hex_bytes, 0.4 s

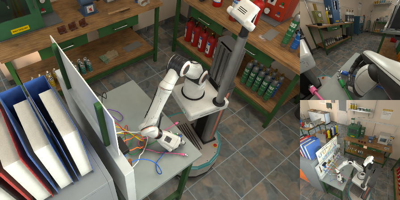R 204 1403 831, 34 83 45, 80 0 -60, 0, tips 25 59 155, 26 79 157, 9 64 90, -14 60 80, -31 60 72. Base. Camera 1409, 1 77 64, 100 -1 0

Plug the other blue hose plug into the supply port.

8917FB72F800800800FFF80080080080080080080080080080180E7F8800800800800800800
